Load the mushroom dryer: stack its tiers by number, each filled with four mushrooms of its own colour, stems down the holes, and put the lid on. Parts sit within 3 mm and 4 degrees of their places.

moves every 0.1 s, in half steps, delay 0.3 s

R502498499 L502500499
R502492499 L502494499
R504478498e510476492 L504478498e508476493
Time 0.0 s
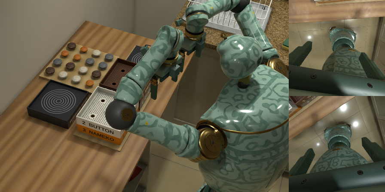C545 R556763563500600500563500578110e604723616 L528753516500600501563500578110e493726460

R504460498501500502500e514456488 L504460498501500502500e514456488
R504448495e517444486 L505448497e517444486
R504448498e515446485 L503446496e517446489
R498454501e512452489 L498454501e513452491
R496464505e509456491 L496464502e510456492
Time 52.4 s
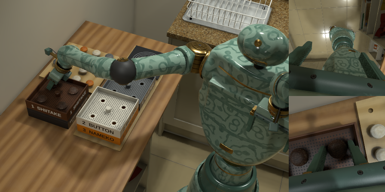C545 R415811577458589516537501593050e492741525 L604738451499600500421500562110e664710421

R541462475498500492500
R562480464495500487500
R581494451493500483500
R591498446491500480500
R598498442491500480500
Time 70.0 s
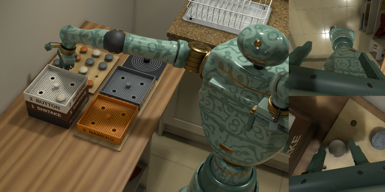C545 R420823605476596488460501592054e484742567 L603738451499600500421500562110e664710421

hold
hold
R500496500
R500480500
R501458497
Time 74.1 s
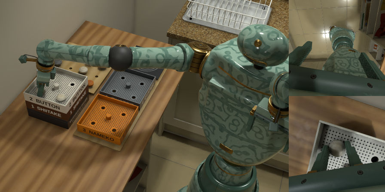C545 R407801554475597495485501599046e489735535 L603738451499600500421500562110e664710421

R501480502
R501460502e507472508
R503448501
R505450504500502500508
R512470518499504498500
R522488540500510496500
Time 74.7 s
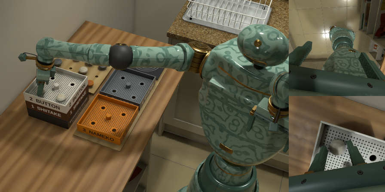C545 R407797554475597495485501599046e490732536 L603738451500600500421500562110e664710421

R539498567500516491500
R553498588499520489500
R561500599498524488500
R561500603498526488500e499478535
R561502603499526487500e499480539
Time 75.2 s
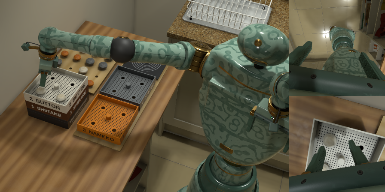C545 R412790562477597497492502600054e491727538 L603739450500600500421500562110e664710421

R561508599499524487500
R558520594499522487500
R554538587498522488500
R548560579499520489500
R542578573500518491500
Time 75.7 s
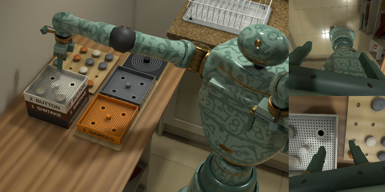C545 R427791588488599499514503599054e491722546 L604738451499600500421500562110e664710421

R538582566500516491500
R537576559501514493500e486538542
R529558544500510496500
R517540527501506497500
R507520512
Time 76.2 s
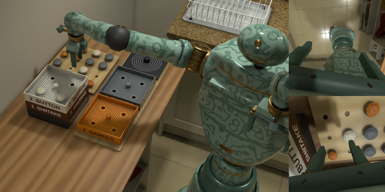C545 R439807608497600499532502595054e486730557 L604738451499600500421499562110e664710421

hold
hold
hold
R503516501
R501532502500502500500
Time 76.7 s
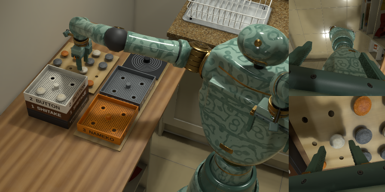C545 R443816615500600499536501593054e485735562 L603739451499600500421500562110e664710421

R499538503
R499534503
R500520500
hold
R502498499
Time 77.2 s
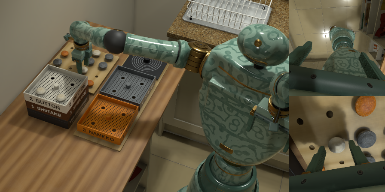C545 R443823615500600499537501593054e484738563 L603738451499600500421500562110e664710421

R503498501500500500481
hold
hold
hold
R500496500
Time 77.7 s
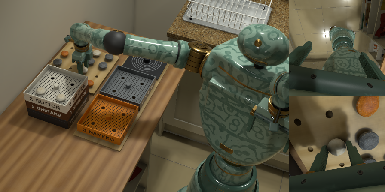C545 R444824615500600499537501593038e484740563 L604738451499600500421500562110e664710421

R500480500
R501460497
R500436488
R498418476
R496414455
R494418435e520446448
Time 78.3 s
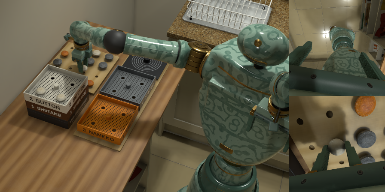C545 R443820615500600499537501593037e484737562 L603738451500600500421500562110e664710421

R493426421e524448444
R493428417
R492432415
R492438420
R493454429
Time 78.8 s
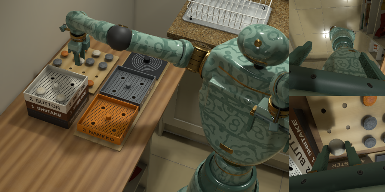C545 R442800602499600499537501593037e489724550 L604739451500600500421500562110e664710421

R494472435
R493490429
R492502422
R493520433
R496536455e502514478
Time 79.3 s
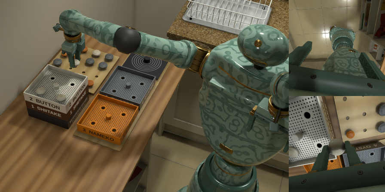C545 R440786582500600499537501593037e495717537 L604738451499600500421500562110e664710421

R497544479
R499540494
R500522500
hold
hold
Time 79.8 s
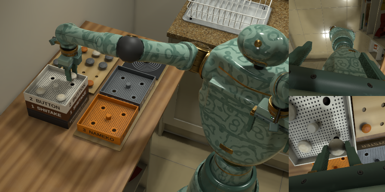C545 R439792567500600499537501593037e497720529 L604738451499600500421500562110e664710421

R501500502
hold
R501502502
R501504502
R501510502
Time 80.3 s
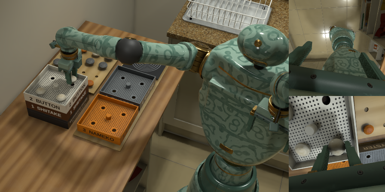C545 R439795567500600499537501593037e497722529 L604738451499600500421500562110e664710421

R501514502
R501520502
R500522500
R500518500
R500510500500500500509
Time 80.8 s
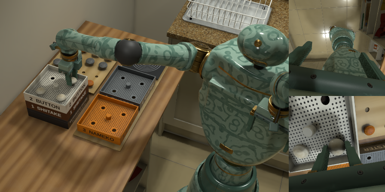C545 R439798568500600499537501593037e496723529 L604738451499600500421500562110e664710421

hold
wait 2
R501496502
R501480502
R501464502
R502452504
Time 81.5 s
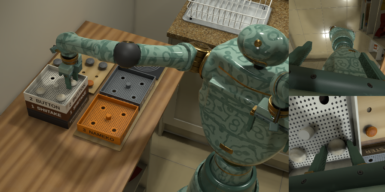C545 R439801568500600499537501593046e495725529 L604738451499600500421500562110e664710421

R503450510500500500508
R507464530
R514484554501500502500
R519498581500500504500e491488534
R521502596501500506500e487490543
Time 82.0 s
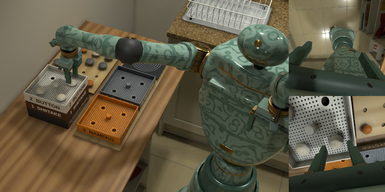C545 R439793568500600499537501593054e497721529 L604738451499600500421500562110e664710421

R522504595503500505500e484496545
R519510585
R520524587502500504500
R520536591503500505500
R523542599503500505500
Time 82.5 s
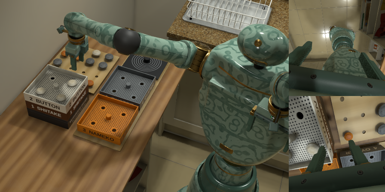C545 R443791588496600500537502593054e494718539 L604738451499600500421500562110e664710421

R523542599503500505500
R523542599503500505500
R523542599503500505500
R523542599503500505500e491528580
R523542599e498528583
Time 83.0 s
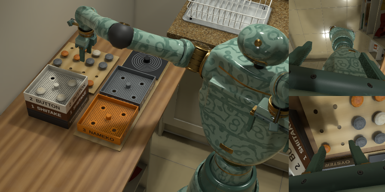C545 R448800612493600501537502593054e489723553 L604738451499600500421499562110e664710421

R522538590502500504500
R520536582503500505500
R514530559
R508520535
R503510514
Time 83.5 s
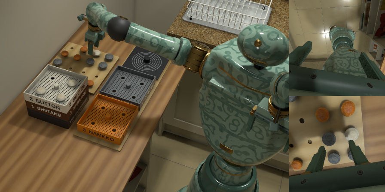C545 R454811638489599503537502593054e487731574 L604738451499600500421499562110e664710421

hold
hold
hold
R498514501
R496530500501500502500
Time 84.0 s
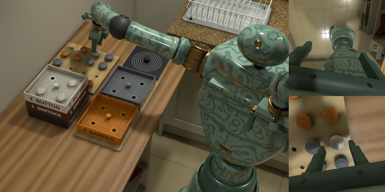C545 R456816647487599504537501593054e487736582 L604738451499600500421500562110e664710421

R496538500
R498534501
R500520500
R500506500
hold
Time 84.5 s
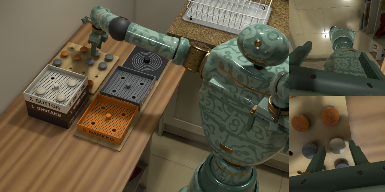C545 R455822647487599504537501593054e487738583 L603738451499600500421500562110e664710421

R500498500500500500481
hold
hold
hold
R500496500
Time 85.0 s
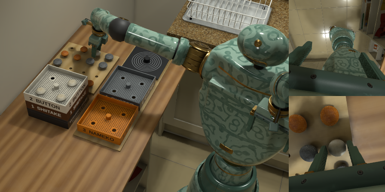C545 R455824647487599504537501593039e487739583 L604738451499600500421500562110e664710421

R500480500
R499460498
R495440487
R487428473
R473430451
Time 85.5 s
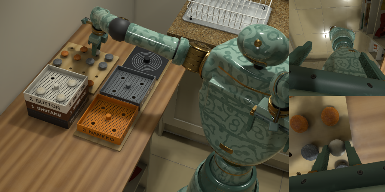C545 R455821647487599504537501593036e487739583 L603738451500600500421500562110e664710421

R463440432
R455452418e501466436
R451456411
R449458407
R450460409
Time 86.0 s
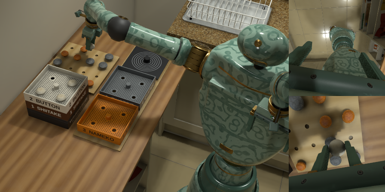C545 R448805635486599504537501593036e487730572 L604738451500600500421500562110e664710421

R449458407
R449458407
R449460407
R450460409e510488467
R453466414e507490476
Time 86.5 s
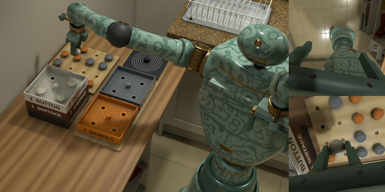C545 R435794610487599505537501593036e488725556 L604739451500600500421500562110e664710421

R457474421
R458488423
R458500423
R466520439
R478536460
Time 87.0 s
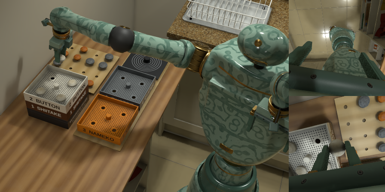C545 R423786588487599505537500593036e490723547 L604738451499600500421500562110e664710421

R489544483
R495538496
R500524500
hold
hold
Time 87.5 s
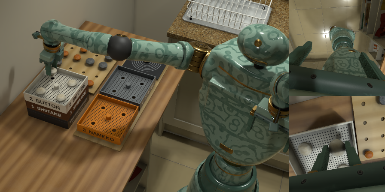C545 R416793576487599504537501593036e488730543 L604738451499600500421500562110e664710421

hold
R499500503
R499504503
R499510503
R500514500
R500518500
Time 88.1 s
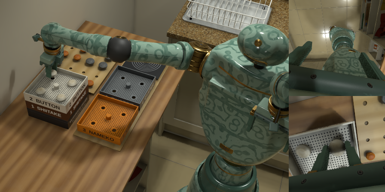C545 R416795576487599504537501593036e488731543 L604738451499600500421500562110e664710421

R500522500
R501518502
R503510501500500500509
R503504501
hold
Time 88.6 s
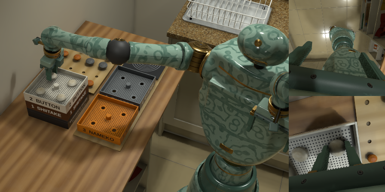C545 R416800576487599504537501593036e487734543 L604738451499600500421500562110e664710421

hold
R500494500
R500478500e503484505
R502460499e506472506
R513450495
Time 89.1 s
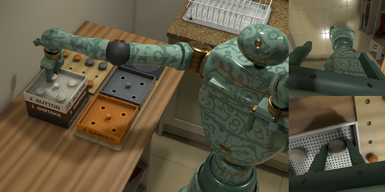C545 R416801576487599504537501593045e487735542 L604738451499600500421500562110e664710421

R526450486499500498500
R550466470498500496500
R573486458497500495500
R589498446497500495500
R598500442499500494500e560464417
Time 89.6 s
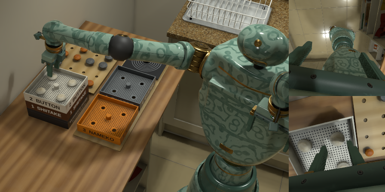C545 R420791574488599504537501593045e490728541 L604738451499600500421500562110e664710421

R602502440498500492500
R602504440498500492500
R595518445498500492500
R586532448498500492500
R584546449496500493500
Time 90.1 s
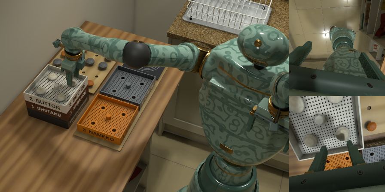C545 R443790560492600502537501593045e503718521 L604738451500600500421500562110e664710421

R584556449496498493500e549508452
R585560451e549510457
R580556454499500494500e548516458
R562544464
R541530475498500496500
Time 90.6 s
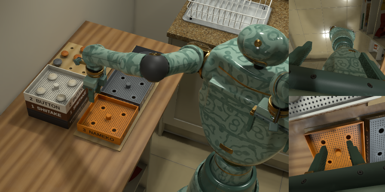C545 R466801547497600500536501593045e518718505 L604738451500600500421500562110e664710421

R521514488
R508504498
hold
hold
hold
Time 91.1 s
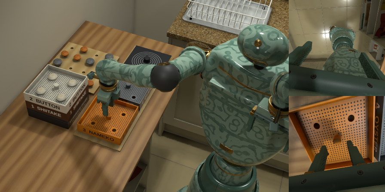C545 R478809540499600499536501593045e527721498 L604738451499600500421500562110e664710421

hold
R500512500
R500528500
R500542500
R498544501502500499500
R501540502
R501532502
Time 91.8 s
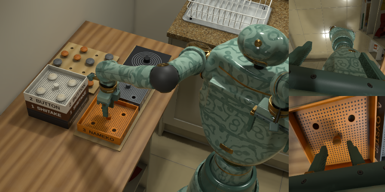C545 R478812540500600499536501593045e525723498 L604738451499600500421500562110e664710421

R500516500
R500506500
hold
R501498502500500500468
R501498502
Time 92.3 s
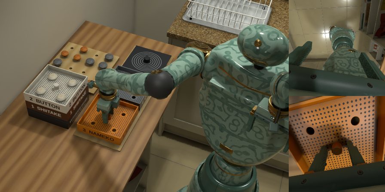C545 R478821540500600500536500593045e522729497 L604738451499600500421500562110e664710421

hold
hold
R500496500
R500482500
R498460501
R493432504
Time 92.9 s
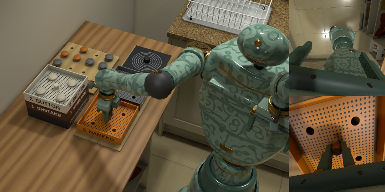C545 R478821540500600500536500593021e522729497 L604738451499600500421500562110e664710421

R486408508
R481396511
R474394512e510442526
R474400512e507444530
R476412511
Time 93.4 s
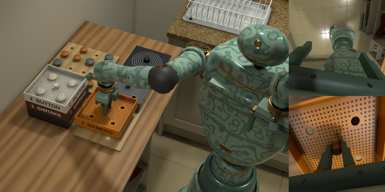C545 R476808541500600500536500593021e525722498 L604738451499600500421500562110e664710421

R478436510
R476460511
R459480518
R438490525
R418496534
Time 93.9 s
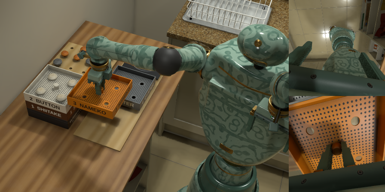C545 R470785543500600500536500593021e527710505 L604738451499600500421500562110e664710421

R405496539
R400494541
R397494541
R400494539e429524582
R405496539e438526586
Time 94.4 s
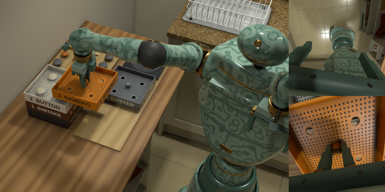C545 R453782550501600499536500593021e513712514 L603738451499600500421499562110e664710421

R423504531
R442516523
R467526511
R486528503
R497518499
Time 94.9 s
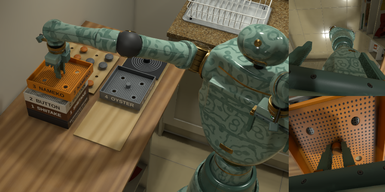C545 R428782560501600500536500593021e495719535 L603738451499600500421499562110e664710421

hold
hold
hold
R500498500
R499500498
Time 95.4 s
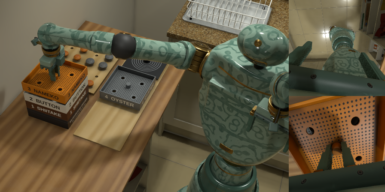C545 R423787561500600499536501593021e491724539 L604738451499600500421500562110e664710421

R500506500498498501500
R500508500
R501508502500500500500
R500506500
hold
hold
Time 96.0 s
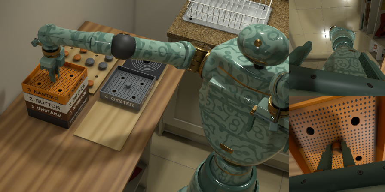C545 R423789561500600498535501594021e491725539 L603738451499600500421500562110e664710421

hold
R503498501
R504500503
hold
R503500501500500500517
hold
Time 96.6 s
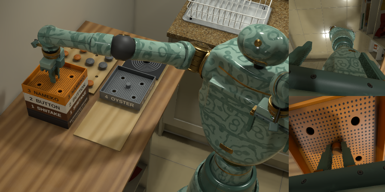C545 R423790561500600499535501593021e491725538 L603738451499600500421500562110e664710421

hold
hold
R500496500
R501478502
R502460504
R509452509501496502500
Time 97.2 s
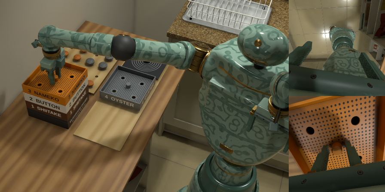C545 R423790561500600499535501594038e491725538 L604739451499600500421500562110e664710421

R515456515499488503512
R522470524499476503500
R530484534500468504500e519466494
R536494540500464504500e519468494
R537498543500462504500e515476494
